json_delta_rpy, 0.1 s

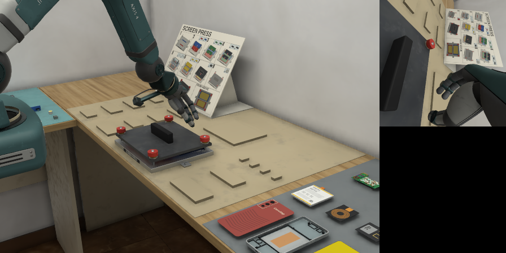R 624 170 91, 39 -30 -87, 63 77 2, 34, tips 15 23 124, 24 71 125, 7 71 125. Base. Camera -45 -924 568, 48 80 -36, 85 -53 -3

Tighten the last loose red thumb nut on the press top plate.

{"arm": {"position": {"x": -0.2, "y": -15.8, "z": -2.3}, "rotation": {"roll": -0.2, "pitch": 0.0, "yaw": -1.5}}}
